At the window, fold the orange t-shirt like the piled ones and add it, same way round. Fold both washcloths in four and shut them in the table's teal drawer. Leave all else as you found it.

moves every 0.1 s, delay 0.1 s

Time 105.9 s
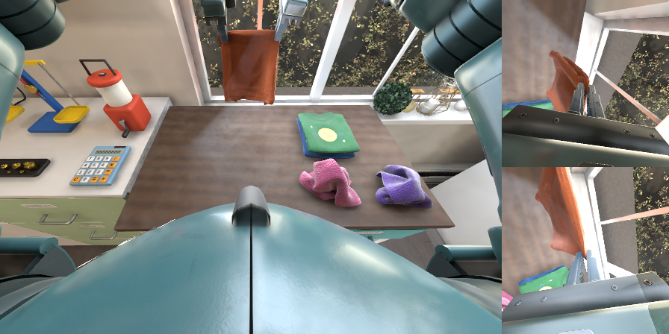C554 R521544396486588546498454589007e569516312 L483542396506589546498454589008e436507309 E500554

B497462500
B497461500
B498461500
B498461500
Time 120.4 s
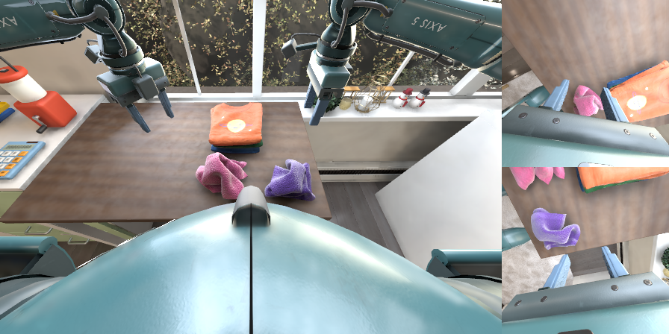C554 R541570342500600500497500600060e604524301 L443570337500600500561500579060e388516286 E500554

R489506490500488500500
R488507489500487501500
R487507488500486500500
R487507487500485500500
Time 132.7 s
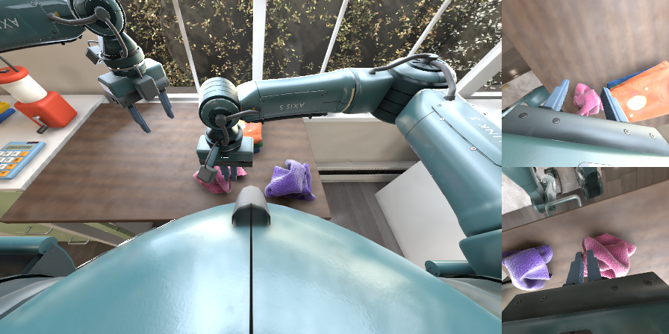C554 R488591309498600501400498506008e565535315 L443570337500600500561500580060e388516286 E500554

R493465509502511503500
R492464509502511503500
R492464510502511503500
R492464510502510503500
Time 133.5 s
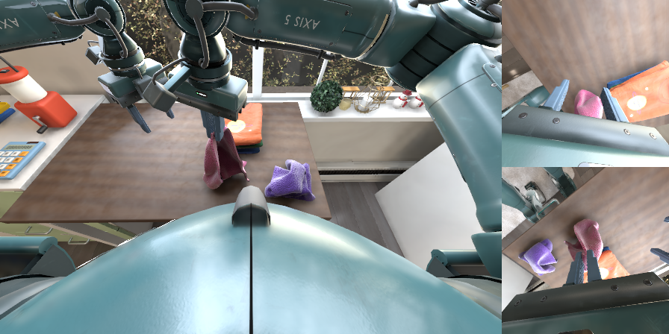C554 R482560317490599509408487537008e563520314 L443570337500600500561500580060e388516286 E500554

R498470508500513505500
R499471507500513506500
R499472507500513507500
R499473507499513507500e506485495
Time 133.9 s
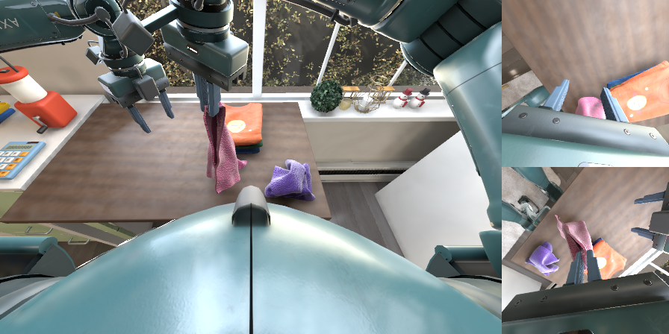C554 R482549320484598511417481552008e563516313 L443570337500600500561500580060e388516286 E500554

R500473507499513507500e506486495
R501474507499513507500
R501477507499512506500
R500486504500508504500
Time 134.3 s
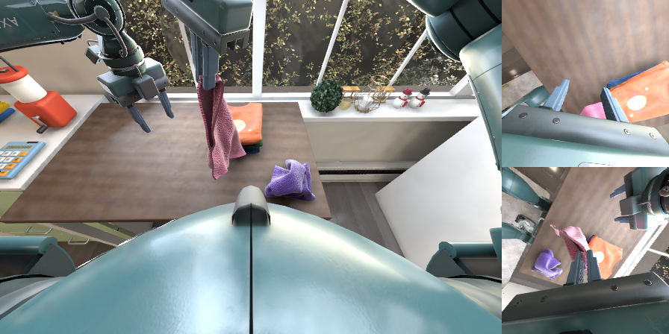C554 R482537323477596514431474568008e566510311 L443570337500600500561500580060e388516286 E500554

R500495501
hold
hold
hold
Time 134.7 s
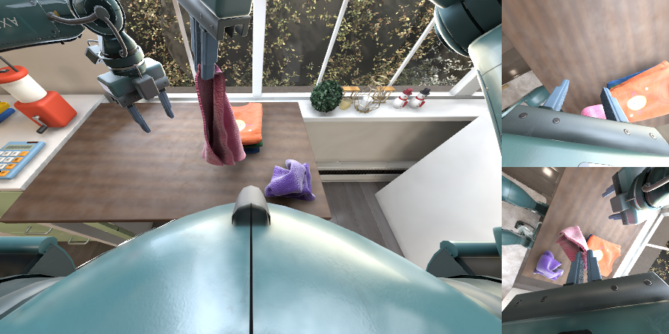C554 R482535324475596515435472571008e567508310 L443570337500600500561500580060e388516286 E500554

R500497500e499497500 L500497500e501493500
R500491500e499491500 L500491500e501487500
R500484500e499484500 L500483500e500483500
R500478500e499479500 L500477500e500480500
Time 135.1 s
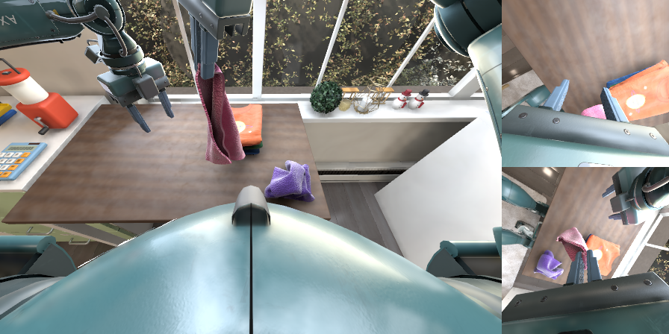C554 R482535324475596515435472571008e566509310 L443570337500600500561500580060e388516286 E500554

R500474500e499476499 L500474500e500477500
R500476500e499477499 L500477500e500478500
R500480499e500480500 L500480500e500480500
R500481500e500480500 L500481500e500480500
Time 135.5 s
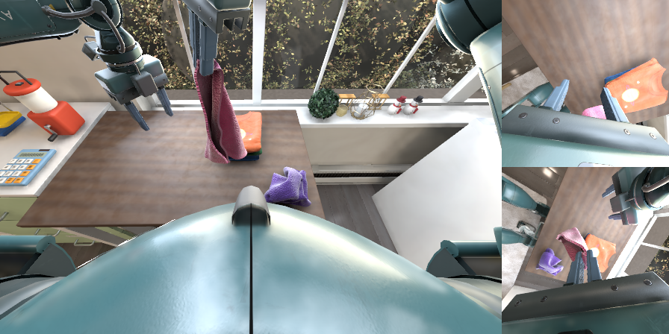C554 R482533324475596515435472571008e566509310 L443569337500600500561500580060e388515286 E500554

R500480500e500480500 L500480500e500480500
R500481500e500480500 L500481500e500480500
R500481500e500480500 L500480500e500480500
R500481500e500481500 L500481500e500480500
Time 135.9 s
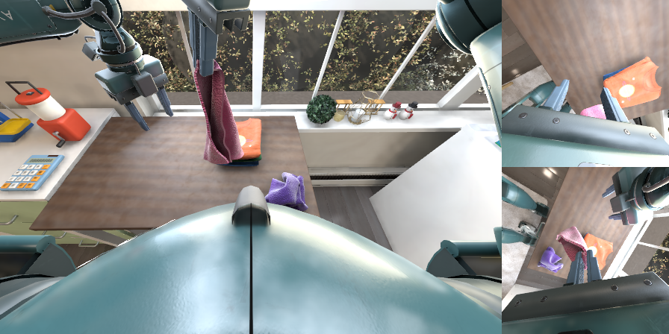C554 R482534324475596515435472571008e566508310 L443569337500600500561500580060e388514286 E500554

R500480500e500480500 L500480500e500481500
R500481500e500481500 L500481500e500481501
R500485500e501483501 L500486500e500482501
R500493500e501490501 L500493500e500488501
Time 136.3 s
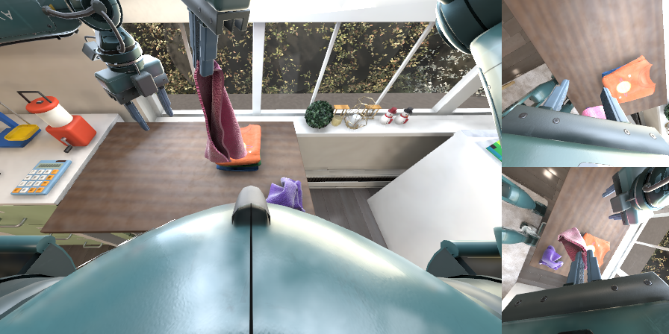C554 R482534324475596515435472571008e566508310 L443569337500600500561500580060e388515286 E500554

hold
hold
R500499500
hold
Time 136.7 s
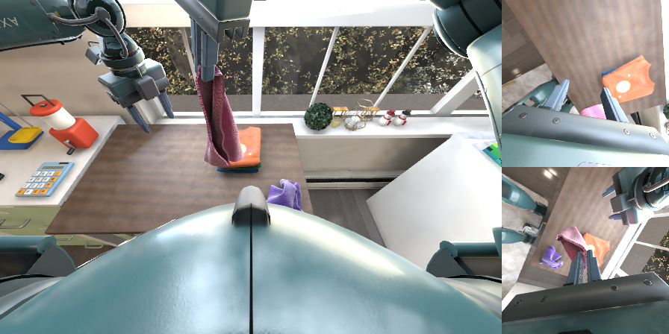C554 R482535324475596515435472571008e567509310 L443570337500600500561500580060e388515286 E500554

hold
E500491
E500472
E500455
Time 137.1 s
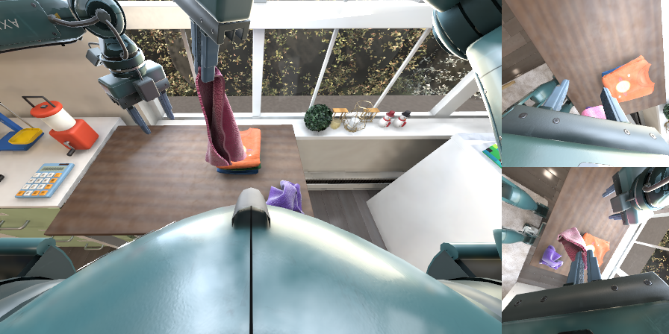C553 R482536324475596515435472571008e567509310 L443571336500600500561500580060e388515285 E500553

E500454
hold
hold
hold
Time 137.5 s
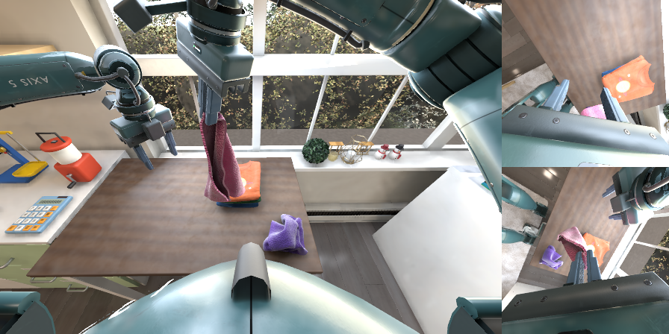C543 R482539321475596515435472571008e567512308 L443574334500600500561500580060e388518283 E500543

hold
hold
hold
hold
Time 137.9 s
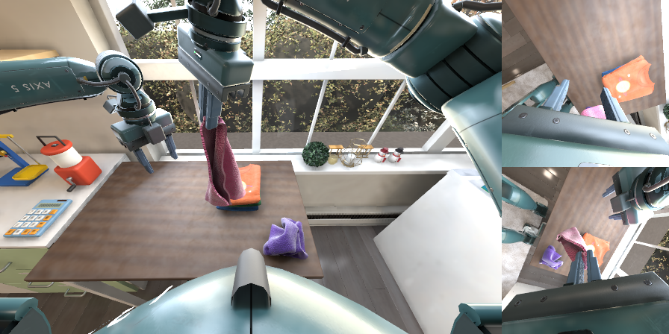C543 R482539321475596515435472571008e567512308 L443574334500600500561500580060e388519283 E500543

hold
hold
hold
hold
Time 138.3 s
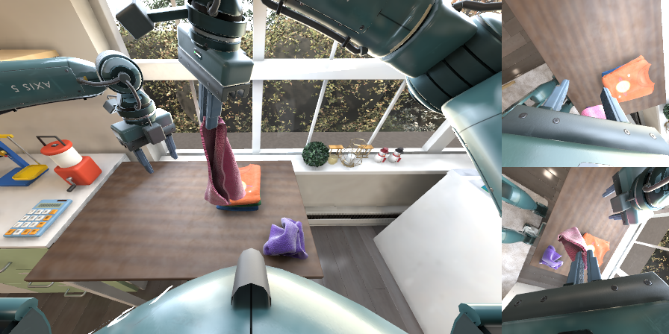C543 R482539321475596515435472571008e567512308 L443574334500600500561500580060e388519283 E500543

hold
hold
hold
hold
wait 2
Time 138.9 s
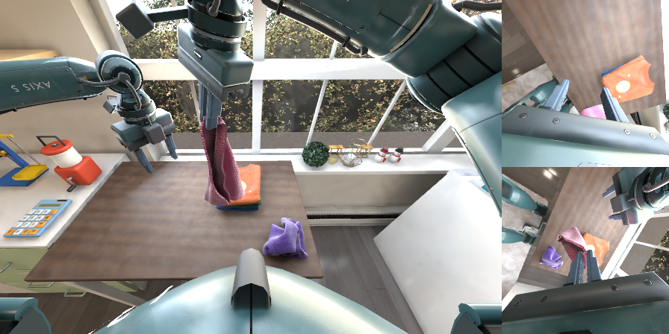C543 R482539321475596515435472571008e567512308 L443574334500600500561500580060e388519283 E500543

hold
hold
hold
B500503500
B500507500
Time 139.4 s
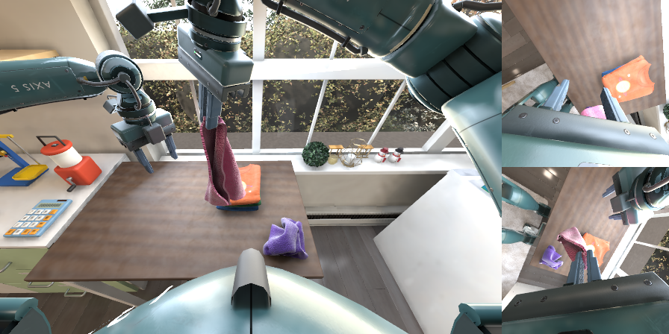C543 R482539321475596515435472571008e566512308 L443574334500600500561500580060e388519283 E500543

B500511500
B499514500
B499518500
B499521500
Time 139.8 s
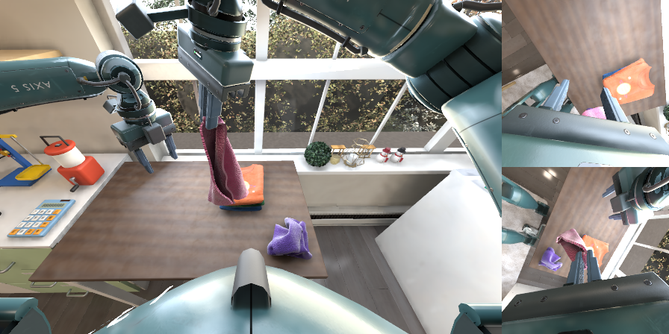C543 R482539321475596515435472571008e565512307 L443574334500600500561500580060e387518283 E500543

B500524500
B500527500
B499530500
B499532500
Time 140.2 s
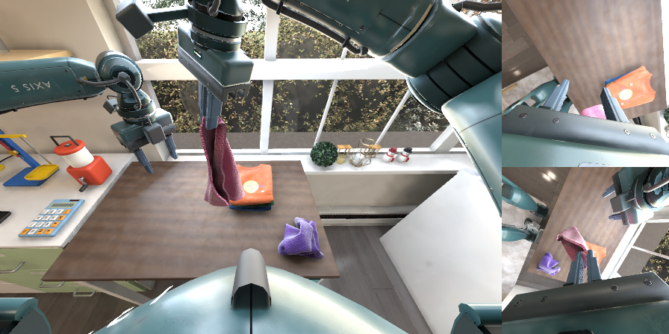C543 R482539321475596515435472571008e566512308 L443574334500600500561500580060e388519283 E500543

B499534500
B499535500
B499537500
B499538500
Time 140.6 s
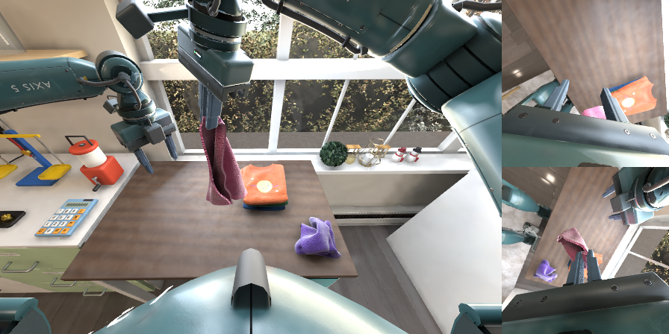C543 R482539321475596515435472571008e564512308 L443574334500600500561500580060e386519283 E500543

B499538500
B499538500
B499539500
B499538500
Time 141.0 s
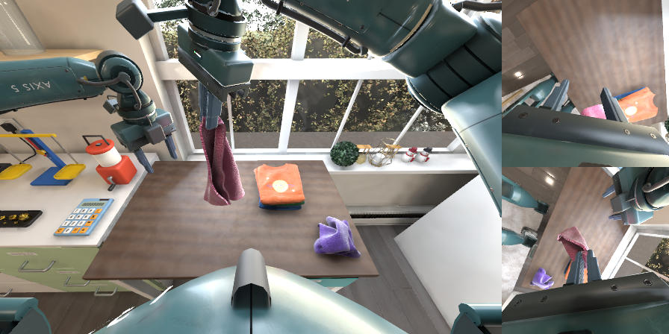C543 R482539321475596515435472571008e567512308 L443574334500600500561500580060e388519283 E500543

B499537500
B499535500
B499533500
B499532500
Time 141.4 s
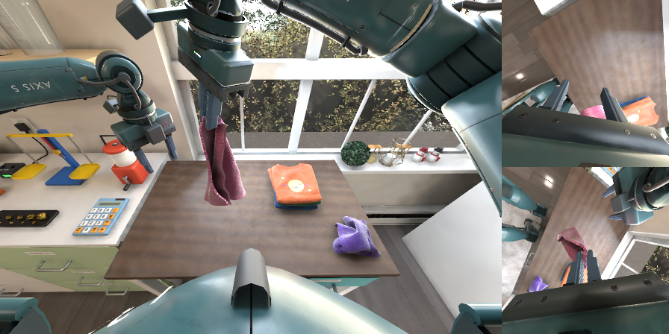C543 R482539321475596515435472571008e565512308 L443574334500600500561500580060e386519283 E500543

B499530500
B499527500
B499523500
B499520500
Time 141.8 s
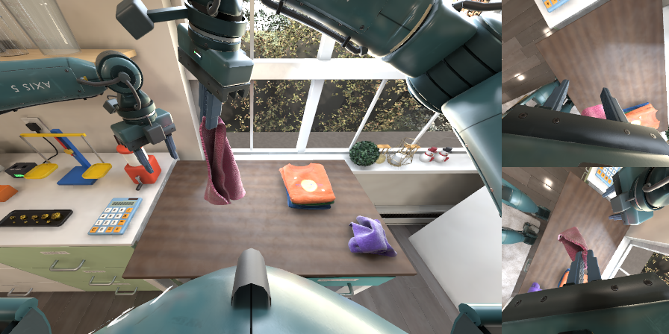C543 R482539321475596515435472571008e566512308 L443574334500600500561500580060e387519283 E500543

B500517500
B500514500
B500510500
B499506500
